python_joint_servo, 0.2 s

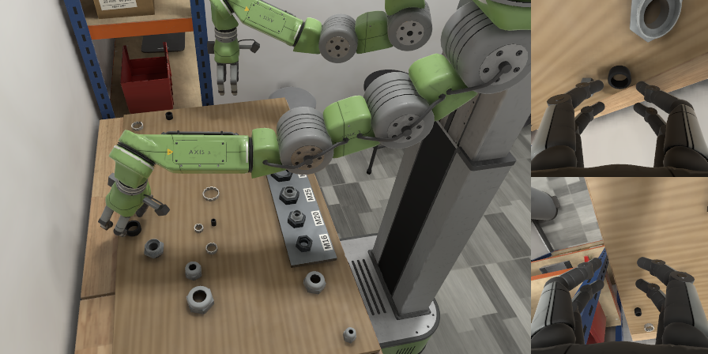R joints 22 -27 85 52 124 143 23, 441 -339 98, 0 0 -100, 19 98 0, 49, tips 19 -32 147, 18 33 147, -18 33 147, -18 -33 146. L joints -7 44 13 37 37 -90 -94, 736 77 53, 29 -21 -93, 58 81 0, 45, tips 18 31 146, 18 -31 147, -18 -30 147, -18 30 147. Torso joints 770. Base. Camera 547 740 832, -14 -68 -72, -98 19 1
right.servo_j([0.376, -0.465, 1.481, 0.912, 2.164, 2.493, 0.408])
right.gripper.move(0.049)
right.move_thumb(0.019, -0.032, 0.147)
right.move_index(0.018, 0.033, 0.147)
right.move_middle(-0.018, 0.033, 0.147)
right.move_ring(-0.018, -0.033, 0.146)
left.servo_j([-0.115, 0.772, 0.219, 0.649, 0.646, -1.571, -1.633])
left.gripper.move(0.045)
left.move_thumb(0.018, 0.031, 0.146)
left.move_index(0.018, -0.031, 0.147)
left.move_middle(-0.018, -0.030, 0.147)
left.move_ring(-0.018, 0.030, 0.147)
torso.move(0.770)
base.move(0.000, 0.000, 0.000)

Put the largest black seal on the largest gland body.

right.gripper.move(0.050)
right.move_ring(-0.018, -0.032, 0.147)
left.servo_j([-0.115, 0.780, 0.199, 0.637, 0.635, -1.540, -1.649])
left.move_index(0.018, -0.030, 0.147)
left.move_middle(-0.018, -0.031, 0.147)
left.move_ring(-0.018, 0.031, 0.147)
